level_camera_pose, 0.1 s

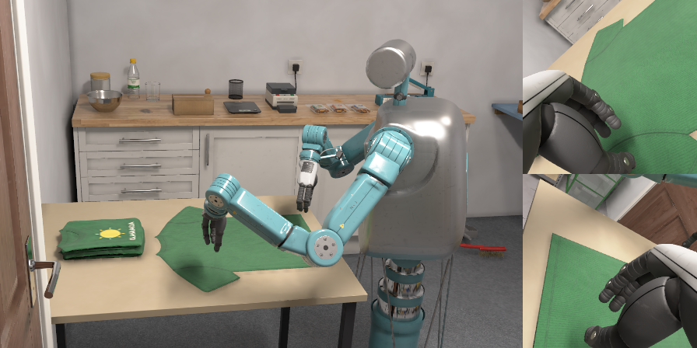R 176 743 1728, 0 100 0, -32 0 -95, 30, tips 15 24 125, 21 69 125, 4 69 125. L -92 753 1467, 0 100 0, 38 0 -93, 30, tips 15 -24 125, 21 -69 126, 4 -69 125. Base. Camera 856, 2 35 94, 100 -5 0
R544686682500600500468500405030t500500500i500500500m500500500 L477688617500600500538500407030t500500500i500500500m500500500 B500500500

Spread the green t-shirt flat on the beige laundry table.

R547689673500600500480500402029t500501500 L476691613501600500534500406030t500499500
